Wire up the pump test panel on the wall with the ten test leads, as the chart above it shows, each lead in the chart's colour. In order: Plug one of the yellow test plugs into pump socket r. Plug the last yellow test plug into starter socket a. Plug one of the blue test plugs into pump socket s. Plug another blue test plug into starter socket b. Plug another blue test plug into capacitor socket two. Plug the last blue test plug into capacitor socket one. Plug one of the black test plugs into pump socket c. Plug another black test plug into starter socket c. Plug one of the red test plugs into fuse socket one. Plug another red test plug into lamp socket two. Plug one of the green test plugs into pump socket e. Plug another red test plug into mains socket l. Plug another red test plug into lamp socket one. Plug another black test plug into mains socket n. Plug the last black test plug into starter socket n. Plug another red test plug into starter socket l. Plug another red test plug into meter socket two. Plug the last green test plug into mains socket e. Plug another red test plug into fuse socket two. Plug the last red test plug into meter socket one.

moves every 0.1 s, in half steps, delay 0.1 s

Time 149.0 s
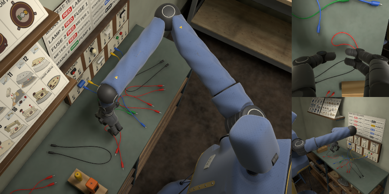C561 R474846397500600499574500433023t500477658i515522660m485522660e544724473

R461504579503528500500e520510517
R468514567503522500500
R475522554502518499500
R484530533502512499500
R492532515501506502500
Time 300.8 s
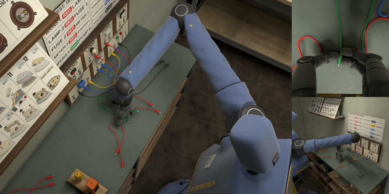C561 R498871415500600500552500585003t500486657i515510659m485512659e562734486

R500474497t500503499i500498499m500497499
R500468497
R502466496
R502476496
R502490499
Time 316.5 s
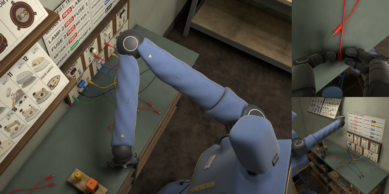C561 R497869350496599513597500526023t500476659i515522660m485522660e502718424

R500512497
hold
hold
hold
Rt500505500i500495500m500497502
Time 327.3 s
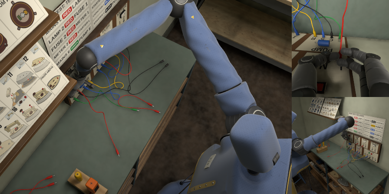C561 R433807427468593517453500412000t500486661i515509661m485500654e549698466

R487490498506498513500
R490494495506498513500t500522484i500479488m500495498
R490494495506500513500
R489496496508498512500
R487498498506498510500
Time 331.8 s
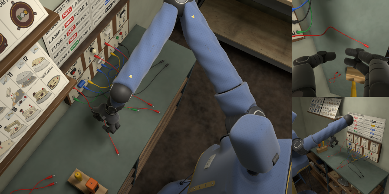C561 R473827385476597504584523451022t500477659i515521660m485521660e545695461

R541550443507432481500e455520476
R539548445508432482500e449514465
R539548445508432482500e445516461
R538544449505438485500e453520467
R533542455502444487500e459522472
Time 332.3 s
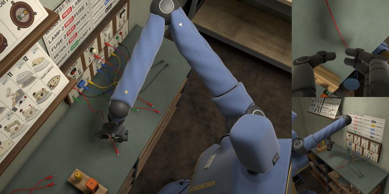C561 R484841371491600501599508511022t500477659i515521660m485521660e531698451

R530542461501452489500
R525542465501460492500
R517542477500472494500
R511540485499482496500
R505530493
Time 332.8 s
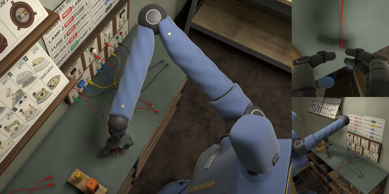C561 R490853363499600500588500547022t500477659i515521660m485521660e522705446

R502520496500498500500
R500508497
hold
R503498497
hold
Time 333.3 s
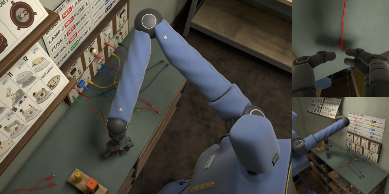C561 R491857362500600500587500549022t500477659i515521660m485521660e520708445

hold
R500498497
R499500498
R497510505507502502500e488500486
R496522514514504507500
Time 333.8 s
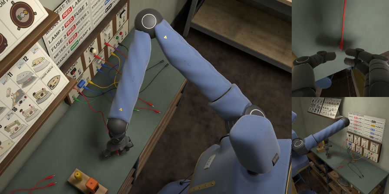C561 R490858363499600502588500548022t500477659i515521660m485521660e519708444

R495530518516506510500
R497534521518508508500
R498534515514506507500e474540485
R498532507510502505500e482560507
R501528502e489554512
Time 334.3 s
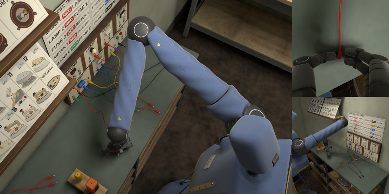C561 R489867368494599514590500544022t500477659i515521660m485521660e513716440

R502522499
R500516497
R500510497
R500506497m500501501
hold
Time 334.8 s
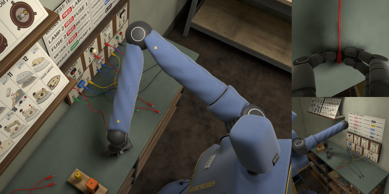C561 R489871368493599514590500544022t500477659i515521660m485521658e511720440

hold
Rt500504500i500496500m500498502
Rt500505500i500495500m500497502
Ri500495500
Rt500504500i500495500m500497502
Ri500495500m500497502
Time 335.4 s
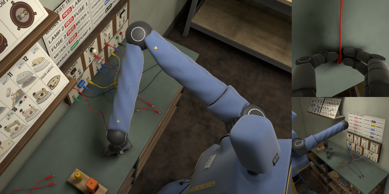C561 R489871368493599514590500544012t500482658i515516660m485517658e511720440

Rt500503500i500495500
Rt500503500i500495500m500497502
Rt500499500i500498500
Rt500501499i500498499m500501501
Rt500505497i500495497m500498500
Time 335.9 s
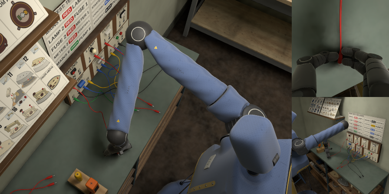C561 R489871368493599514590500544007t500483658i515512661m485515658e511720440

Rt500509496i500493496m500496499
Rt500509496i500492496m500495499
R502500499
R502494499m500494499
R500486497
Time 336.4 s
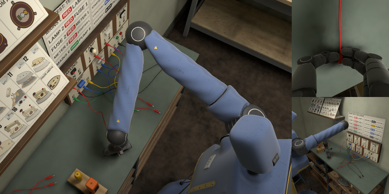C561 R489871368493599514590500544004t500486658i515511660m485515659e511720440

R502480496
R503476497
R502470499
R500466497
R502476496
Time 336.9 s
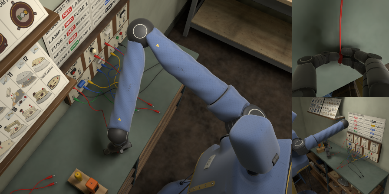C561 R489864368493599514590500544004t500486658i515511660m485514659e513715440

hold
hold
R499498498
hold
hold
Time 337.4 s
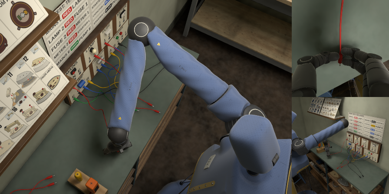C561 R489863368493599514590500544004t500486658i515511660m485514659e514715440

hold
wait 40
R502478499500502500500
R501458504501506502500t500509495i500491496m500493497e519468510
R502444517500518506500i500491495e533458519
R504440529498530507500t500510495m500492497
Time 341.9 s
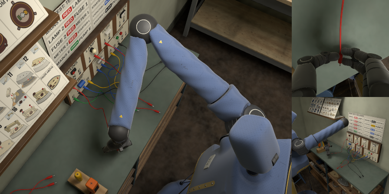C561 R489856370492599515592502538004t500486658i515511660m485514659e517709442

R501442541498542510500i500490495
R501446552496552511500
R500450561493560514500
R503450567489564518500e590486578
R504454568487564522500e598492582
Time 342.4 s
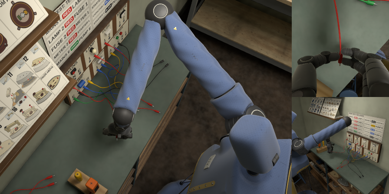C561 R489843385487598514598514490004t500486658i515511661m485514660e535702458

R504456568487562525500e598498576
R502458567490560525500e592500566
R501458568491562526500e586496553
R501458565494562524500
R501456565497562521500
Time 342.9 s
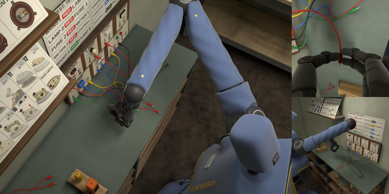C561 R489832404473595515571531437004t500486658i515511661m485514660e558700473

R500454567500564518500
R501452568503566516500e524472500
R499448569503566513500e515464490
R499448569504568510500e510458484
R499448569504570510500e504436465
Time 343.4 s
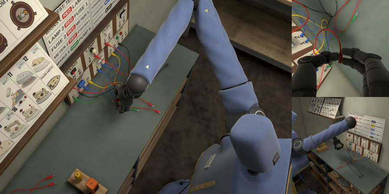C561 R489819423474591532518538409004t500486658i515511661m485514660e566692473

R499448569506568510500e499436459
R495446571508566509500e493434453
R488448571509564508500e485438449
R461452574508554506500e474460459
R433462572507538505500e465490472
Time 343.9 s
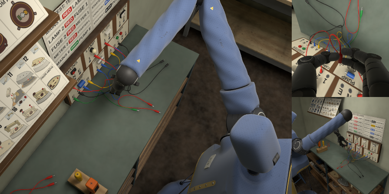C561 R485806443489587548463541417004t500486658i515511661m485514660e564676462

R416480565504520502500e459510483
R420498554e460522490
R433512545503500500500
R449520539
R462524533
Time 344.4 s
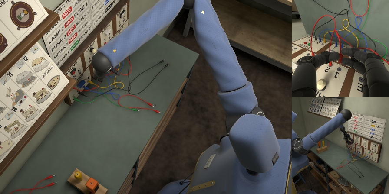C561 R466807458494586550455542421004t500486658i515511661m485514660e555680459

R474522525
R483518517
R489512509
R496506501
hold
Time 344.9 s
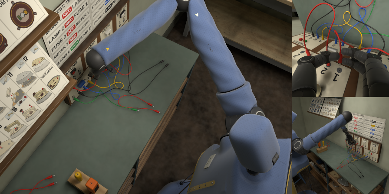C561 R462812463493586550455542421004t500486658i515511661m485514660e552684460

hold
hold
hold
hold
hold
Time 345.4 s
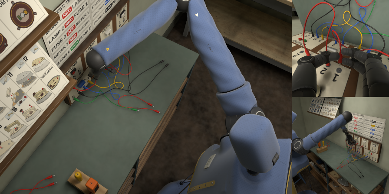C561 R462812463493586550455542421004t500486658i515511661m485514660e553684460

hold
hold
R496490501
R488486505e493498495
R486488505
R487494503
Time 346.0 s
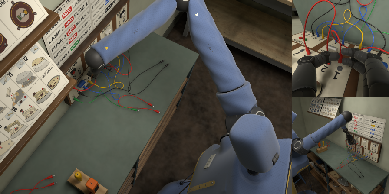C561 R459810464493586550455542421004t500486658i515511661m485514660e552683459

R490500504
R493500504
R494498502
R496496501
hold
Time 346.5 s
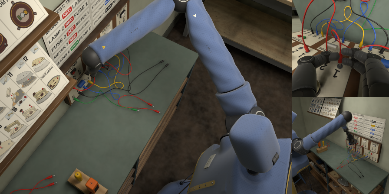C561 R457811466493586550455542421004t500486658i515511661m485514660e551684459

hold
hold
hold
R499498498
hold
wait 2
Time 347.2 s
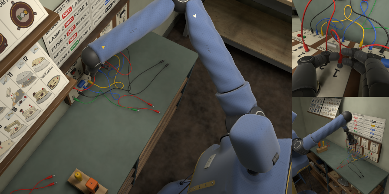C561 R457811466493586550455542421004t500486658i515511661m485514660e550684459

hold
R500496500
hold
R500498497
hold
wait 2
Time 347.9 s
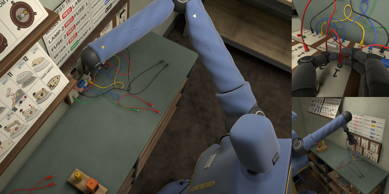C561 R457811466493586550455542421003t500487658i515511661m485514660e550684459

hold
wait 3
R499492498498500501500
R497490497497498503500t500508496i500492496m500493497
R496488495494496505500t500506497i500493496m500494497
R495486494492494509500m500495497
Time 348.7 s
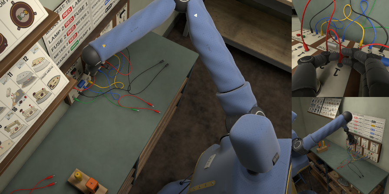C561 R456810466491587548456540420003t500486658i515510661m485514660e553684461

R496484495492494509500t500506497i500494497m500496498
R496486495492494509500t500505497
R495486494
R495490494495498504500t500505498
R493492495i500495498
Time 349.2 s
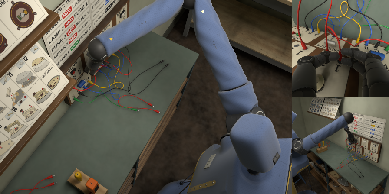C561 R455808465484589543456532416003t500486659i515510660m485513659e560685466

R495494497m500498499
R495494497
hold
hold
hold
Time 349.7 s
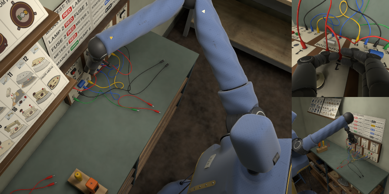C561 R455807465483589542456532416003t500485659i515510660m485512659e560685466

R496496495t500510494i500492496m500495497
R493496495t500516490i500487493m500490495
R492496497500498503500t500519487i500484491m500487493
R489494496t500520487i500484490e505520514
R490492495498498507500t500520487i500482490m500494497e513530524
R488492495498498510500t500520486e517530528
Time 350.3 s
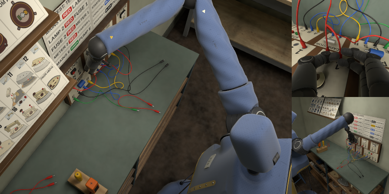C561 R454807466482589542456531416000t500486659i515510661m485501653e562688468

R486492496498496510500t500520486i500481489m500497499e520524525
R483492496496494511500t500521486m500496499
R485496495498496513500
R485496498498496513500e523534530
R483498499496496511500e526542536
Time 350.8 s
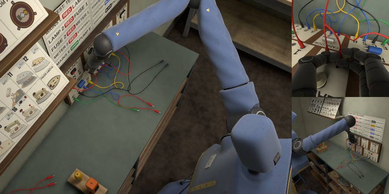C561 R454807466473588540454525415000t500487660i515510661m485500654e568692474

R484500500496496511500e526540533
R484500500e514526519
hold
hold
hold
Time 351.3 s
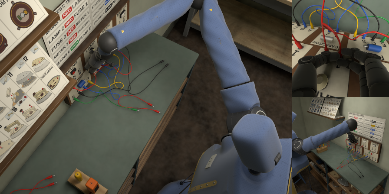C561 R453807466469587538454521414000t500487660i515511661m485500654e571697478

R495496497
R503496497
hold
R502496496
Rt500521485i500479488m500496497
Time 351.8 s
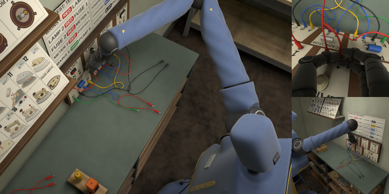C561 R454807466468587538455521413000t500487660i515511662m485500655e572697479

hold
Ri500480489m500496498
Rt500514490i500486491m500502500
Rt500500496i500500496m500513504
Rt500490500i500509498m500519505
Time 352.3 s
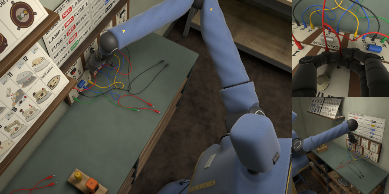C561 R454807466468587538455521413000t500488660i515512661m485503656e573697479

Rt500488500i500511498m500518504
Rt500489500i500511500
Rt500496499i500505500
Ri500501500
Rt500501500i500499500
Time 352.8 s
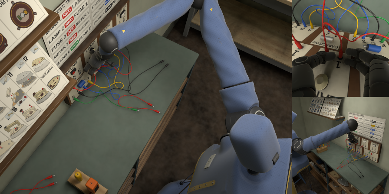C561 R454807466468587537455521413023t500477658i515522660m485521660e573697479

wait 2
R502500496502500493500
R503502495504502489500
R503504492504502486500
R505504493504504486500
R503502495504504489500
